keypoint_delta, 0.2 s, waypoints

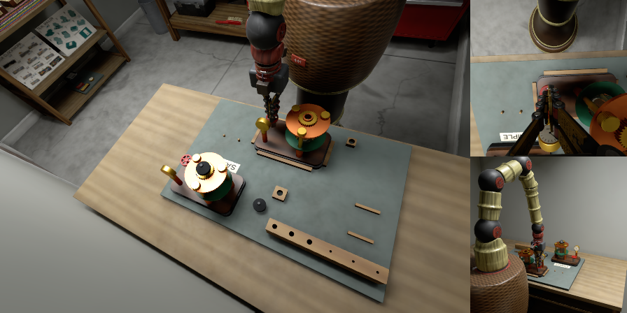R 12 564 471, 0 100 0, 89 0 -45, 0. Base. Camera 668, -16 85 50, 98 19 0

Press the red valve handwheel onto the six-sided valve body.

R500495499494500502502501498 B500501500
